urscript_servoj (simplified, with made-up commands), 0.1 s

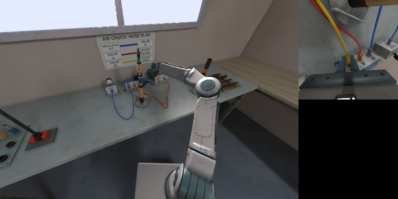R joints 25 60 74 75 -37 55 17, 687 233 57, 16 54 -83, -37 81 45, 14. Torso joints 283. Base. Camera 6 152 539, 73 2 -68, 3 -100 0
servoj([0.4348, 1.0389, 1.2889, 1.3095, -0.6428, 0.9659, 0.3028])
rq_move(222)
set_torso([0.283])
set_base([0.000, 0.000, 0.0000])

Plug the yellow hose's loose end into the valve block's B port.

servoj([0.3958, 1.0553, 1.2731, 1.2502, -0.6468, 0.9737, 0.2964])
rq_move(255)
set_base([0.000, 0.000, 0.0004])
